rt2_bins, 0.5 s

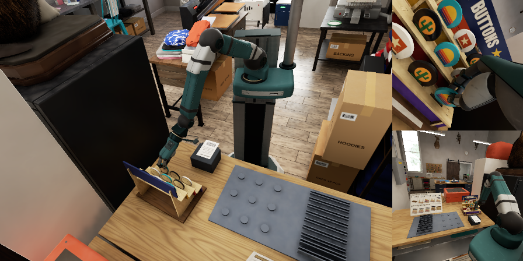R 581 -375 991, 13 -36 -92, 92 -31 25, 3, tips 14 38 124, 24 55 126, 6 56 125. Base. Camera 1194 41 1845, -69 -26 -68, -23 96 -13

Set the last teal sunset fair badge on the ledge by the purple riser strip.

0 127 129 124 128 128 128 255 128 128 128 128 128 128 128 128 128 128 128 128
